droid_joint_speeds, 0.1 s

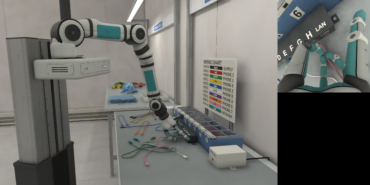R joints -53 83 83 -135 20 -19, 478 452 872, 48 23 -85, -77 -36 -53, 9, tips 0 -11 132, 104 -34 137, 8 9 134, -9 10 134, -108 -35 134. Torso joints 994. Base. Camera 636 -911 1366, -27 95 -16, 96 27 -3

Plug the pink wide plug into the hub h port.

[0.00, 0.02, 0.04, -0.27, 0.13, 0.33, 1.00, 0.000, 0.000, 0.000, 0.000, 0.000, 0.000, 0.000, 0.000, 0.000, 0.010, -0.006, -0.007, -0.012, -0.002, -0.014, 0.000, 0.000, 0.000, 0.00]
